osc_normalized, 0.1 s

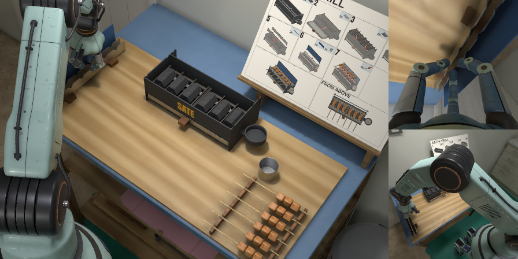R 472 356 86, 2 16 -99, 8 98 16, 18, tips 0 -17 146, 15 9 147, -14 8 147. Base. Camera -260 -525 1242, 49 34 -80, 58 -82 0

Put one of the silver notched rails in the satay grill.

[0.000, 0.010, -0.011, -0.001, 0.006, 0.007, 0.75, 0.000, 0.000, 0.000, 0.000, 0.000, 0.000, 0.000, 0.000, 0.000, 0.000, 0.000, 0.000]
